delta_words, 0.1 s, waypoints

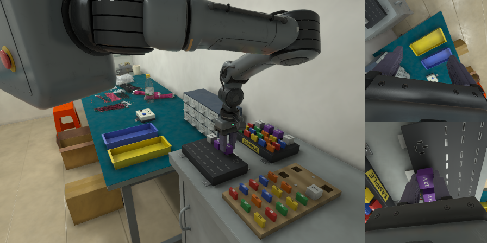R 156 478 752, 0 100 0, -89 0 -45, 31. L -253 135 902, 0 100 0, -97 0 24, 94. Base. Camera 550, -1 44 90, 100 3 0

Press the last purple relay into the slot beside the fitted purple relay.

R down 12 tipaway 0 close 31 L right 1 tipaway 0 B500500500
